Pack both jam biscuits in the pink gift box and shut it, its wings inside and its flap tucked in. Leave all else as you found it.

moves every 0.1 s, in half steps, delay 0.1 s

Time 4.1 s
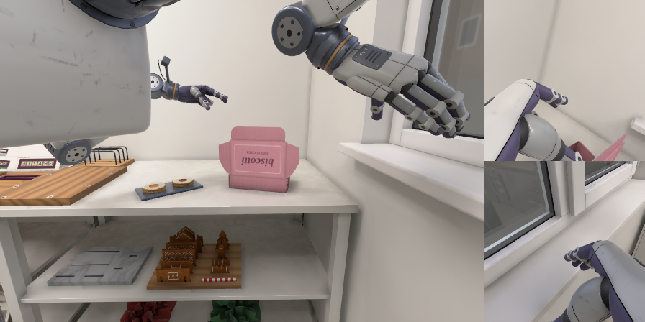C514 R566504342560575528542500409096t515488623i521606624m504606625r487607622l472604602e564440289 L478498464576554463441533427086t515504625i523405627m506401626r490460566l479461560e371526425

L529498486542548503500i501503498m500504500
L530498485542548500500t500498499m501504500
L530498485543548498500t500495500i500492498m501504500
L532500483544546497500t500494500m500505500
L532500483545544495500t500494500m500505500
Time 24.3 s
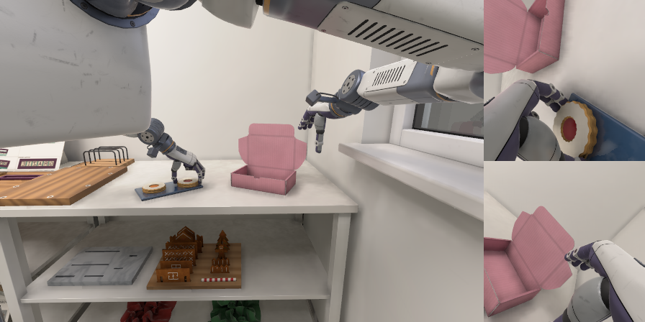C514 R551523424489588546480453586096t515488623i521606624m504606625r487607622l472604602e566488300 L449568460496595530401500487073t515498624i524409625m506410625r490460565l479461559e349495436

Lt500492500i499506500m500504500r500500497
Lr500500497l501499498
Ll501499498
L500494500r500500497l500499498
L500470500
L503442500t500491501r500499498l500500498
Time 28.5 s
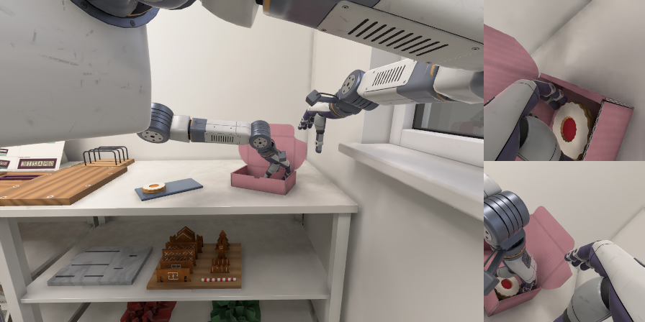C514 R551523424489588546480453586096t515488623i521606624m504606625r487607622l472604602e566488300 L531570457484595527415500448087t515504624i524402625m506403625r490458560l479461554e435513428

Lr500501505l500500502
Lr500500502l500500502
Lr500500502
Ll500500502
L500494500
L500462500
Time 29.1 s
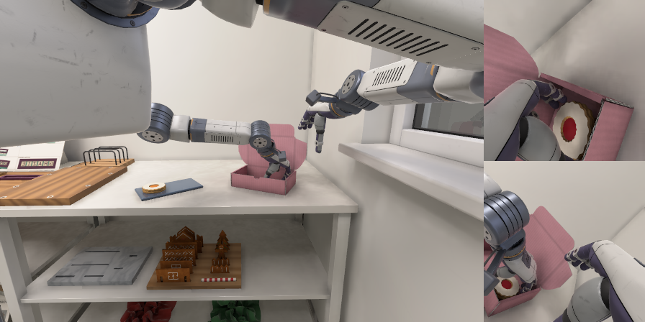C514 R551523424489588546480453586096t515488623i521606624m504606625r487607622l472604602e566488300 L531570457484595526415500448086t515504624i524402625m506403625r490459566l478461559e435513428

L499430502
L486416500500502500500
L466428496t500501500
L434456493500504500500e432498540
L405484489500508500500m500499500
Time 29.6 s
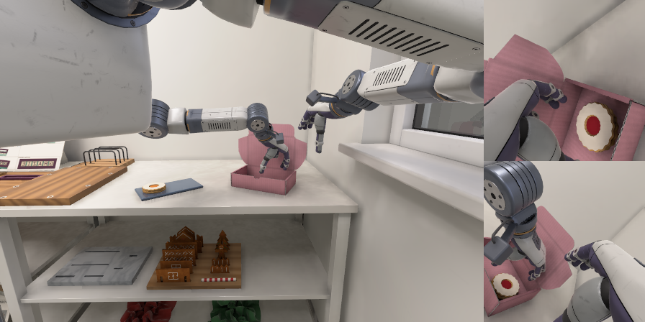C514 R551523424489588546480453586096t515488623i521606624m504606625r487607622l472604602e566488300 L526554457485595527414501449087t515504624i524402625m506403625r490459566l478461559e427510435

L386502488499510502500
L383502488499508502500i500499500m500499500
L384502487499508502500
L386504485499508502500t500501500m500499500
L387504486497510500500
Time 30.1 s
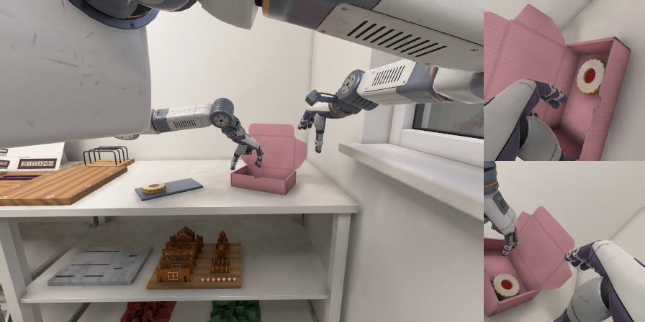C514 R551523424489588546480453586096t515488623i521606624m504606625r487607622l472604602e566488300 L498553454487595528410501455088t515505624i524401625m506402625r490459566l478461559e397512442

L384504487497510500500
L385502490499508502500e380468501
L384502487499508502500i500499500m500499500
L389502488499508502500
L389502488499508502500t500501500
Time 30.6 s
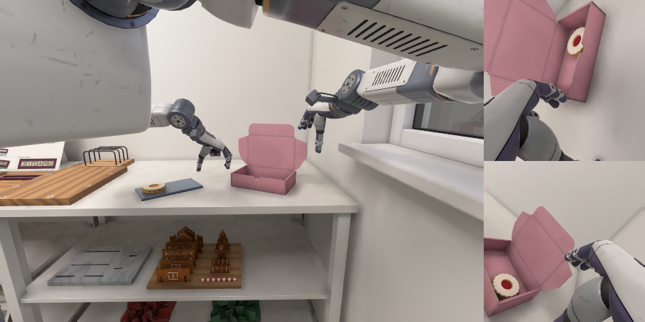C514 R551523424489588546480453586096t515488623i521606624m504606625r487607622l472604602e566488300 L468553451489595529407500463090t515506624i524400625m506401625r490459566l478461559e366504441

L388502489500508500500
L383502488498508499500m500499500
L386502488497510500500
L386502488499510502500i500499500
L389502487499508502500
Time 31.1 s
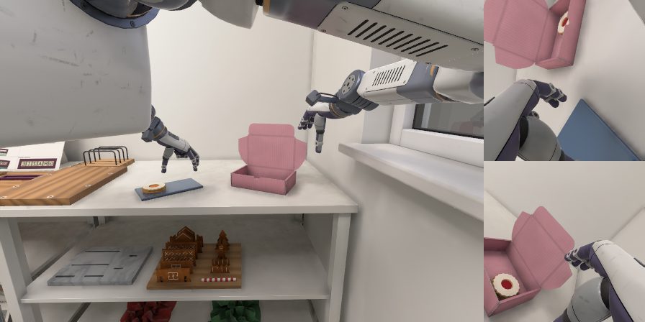C514 R551523424489588546480453586096t515488623i521606624m504606625r487607622l472604602e566488300 L439554448491595529404500470092t514507624i524400625m506400625r490459566l478461559e338483432

L393502488499508502500
L431500493
L475500497
hold
hold
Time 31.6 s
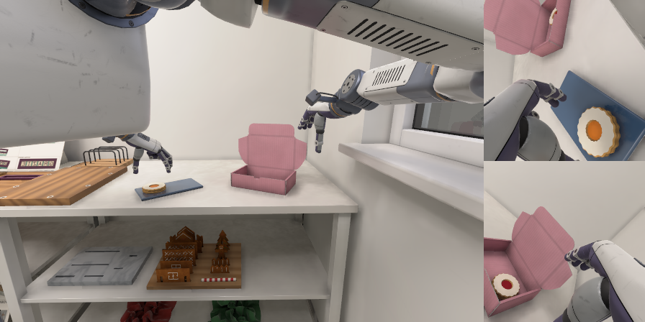C514 R551523424489588546480453586096t515488623i521606624m504606625r487607622l472604602e566488300 L422554446492595529403500475092t514507624i524399625m506400625r490459566l478461559e329468426

hold
L500528500
L500556500501500498500
L500560500
L499546502
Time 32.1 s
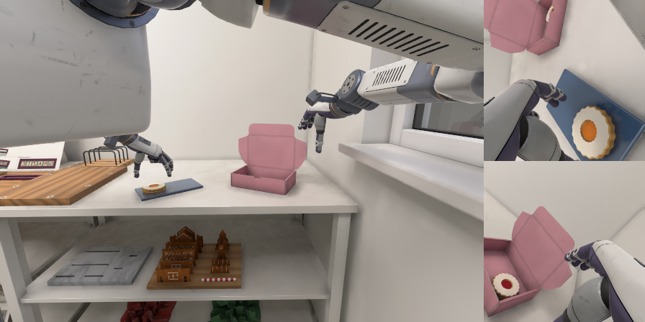C514 R551523424489588546480453586096t515488623i521606624m504606625r487607622l472604602e566488300 L422561446492595529403500475092t514507624i524399625m506400625r490459566l478461559e331473427

L500534500
L500528497
L500516497
hold
hold
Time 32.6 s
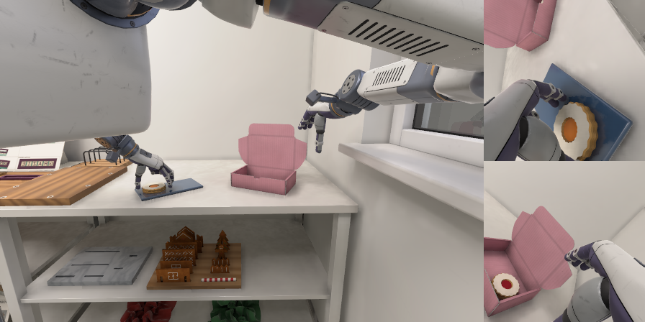C514 R551523424489588546480453586096t515488623i521606624m504606625r487607622l472604602e566488300 L422568446493595530403500475092t514507624i524399625m506400625r490459566l478461559e332477428

Lt501493500i500507500m500506500
Lt501487500i500514500m500512500
Lt500491500i500509500m500507500
Lt500495500i500502500r500500499
Lt500493501i499502501m500502500r500500497l501500497
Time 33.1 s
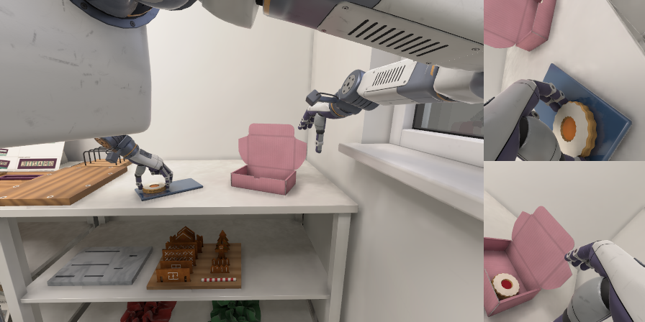C514 R551523424489588546480453586096t515488623i521606624m504606625r487607622l472604602e566488300 L422568446493595529403500475074t515498624i524408625m506408625r490459566l478461559e332477428

Li499503501
Lt500492500i499507500m500505500r500500497
Li500507500r500500497l501499498
Ll501499498
L500494500i500505501r500500497l500499498
L502466501l500500498
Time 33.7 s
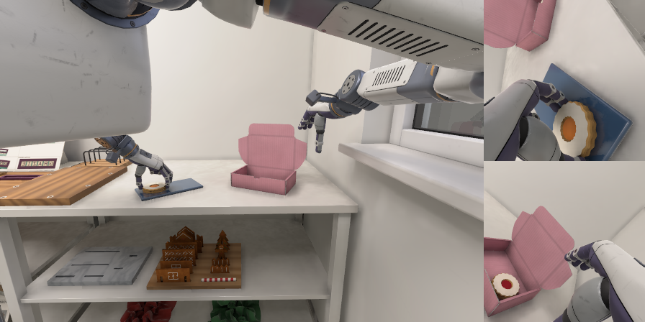C514 R551523424489588546480453586096t515488623i521606624m504606625r487607622l472604602e566488300 L422568446493595529403500475072t515497624i524410625m506410625r490460561l479460555e332477428

L505436503500498500500
L521424508i499505500r500499498l500499498
L546432511
L578458518
L602484526500498500500t501491501r500499499e565586543
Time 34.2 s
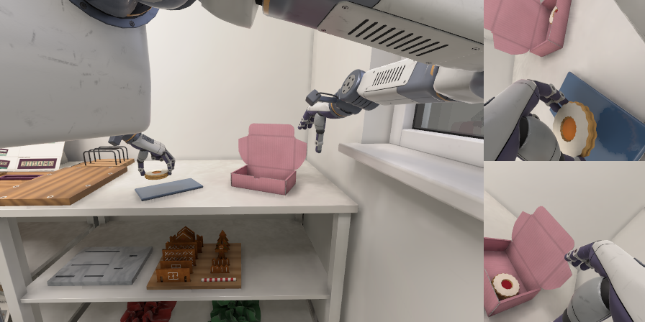C514 R551523424489588546480453586096t515488623i521606624m504606625r487607622l472604602e566488300 L428553448492595529403500474072t515497624i524409626m506410625r490459558l478459552e333477430

L614500529
L618502530500496500500
L616504526
L616502526
L615500528501498498500
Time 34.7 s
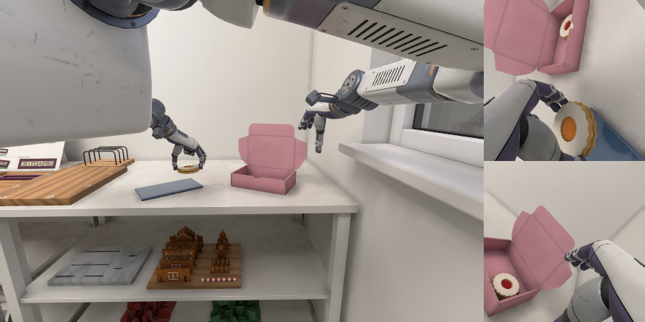C514 R551523424489588546480453586096t515488623i521606624m504606625r487607622l472604602e566488300 L457553455491595528404500472072t515497625i524409625m506410625r490458557l478459552e359499440

L614500529501496498500
L617502529
L615502528502498501500
L615502528e616514509
L615500528501498498500e614506505
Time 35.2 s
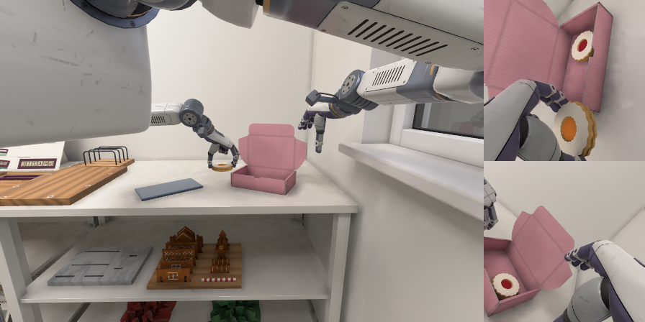C514 R551523424489588546480453586096t515488623i521606624m504606625r487607622l472604602e566488300 L487553462490595528405499470072t515497625i524409625m506410625r490458557l478459552e389508444

L614500529501496498500e614500498
L606502526
L567502516501498498500
L525502506
hold
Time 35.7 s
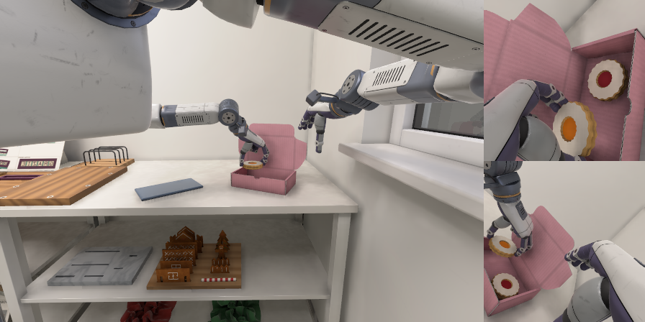C514 R551524424489588546480453586096t515488623i521606624m504606625r487607622l472604602e566488300 L512554467490595528405499467072t516497625i524409625m506410625r490458557l478459552e410507443

hold
hold
hold
L499528502
L497556500
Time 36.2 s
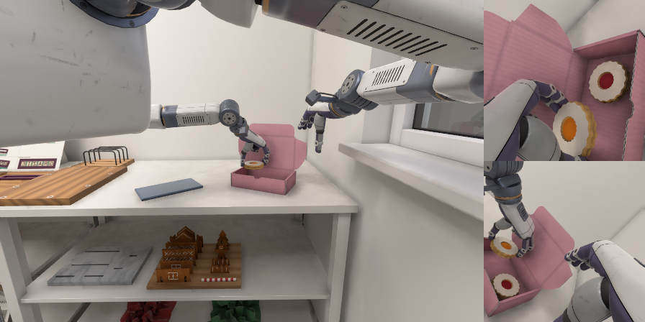C514 R551523424489588546480453586096t515488623i521606624m504606625r487607622l472604602e566488300 L511554467491595529405500467072t516497625i524409625m506410625r490458557l478459552e410508443

L496570499
L497560500
L498546499t499491500i500505500
L501532498t499494500i500503500m500502500
L500514500t500498500i500501500m500501500
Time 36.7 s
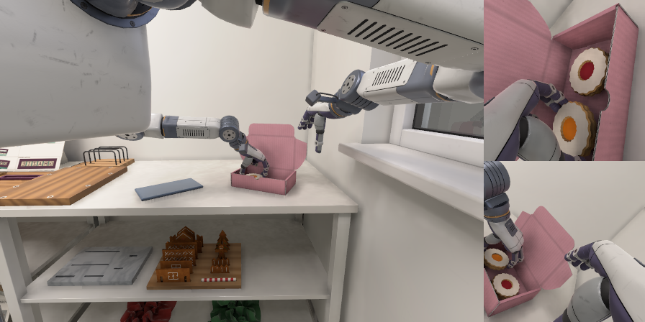C514 R551523424489588546480453586096t515488623i521606624m504606625r487607622l472604602e566488300 L511569468490595528405500467072t515497625i524409625m506410625r490458557l478459552e410513439

Lt501501500i500499500m500499500
Lt501503500i500497500m500497500
L500500500t500505500i500495500m500495500
Lt500505500i500495500m500494500r500501504l500501503
Lm500496500
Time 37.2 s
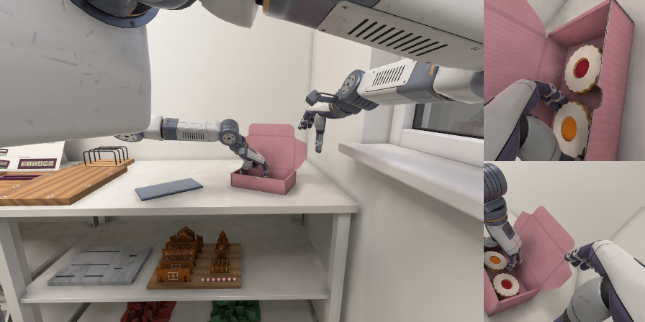C514 R551523424489588546480453586096t515488623i521606624m504606625r487607622l472604602e566488300 L510570468491595529405500467081t515502624i524405625m506405625r490458558l478459552e410514439

Lt500501500
Lr500500502l501502503
Lr500500502l501502503
Lr500500502l501501503
Lr500500502
Lr500500502
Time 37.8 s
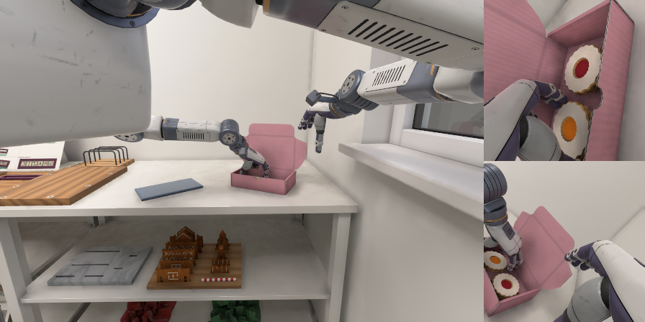C514 R551523424489588546480453586096t515488623i521606624m504606625r487607622l472604602e566488300 L510570468491595529405500467086t515504624i524403625m506403625r490459564l479462558e410514439

R499502502 L500494500r500500502l500500501
R494514505 L500464500
R486530510 L500430500r500501501l500499501e494470523
R482538512 L500410497502500494500
R481538513 L499416492504498488500
R482538512 L498434489506494477500
